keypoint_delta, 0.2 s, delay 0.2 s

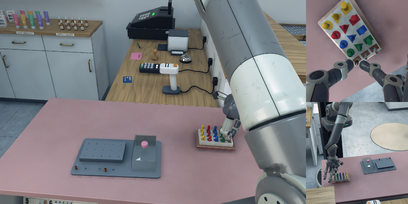R 311 628 740, 0 100 0, 71 0 71, 11, tips 0 -19 175, 30 111 168, 0 15 178, -30 100 173. Base. Camera 697, 1 55 84, 100 -1 0

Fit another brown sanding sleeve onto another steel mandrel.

R500493500497499497503499503t500499500i500512491m500502500r500521486
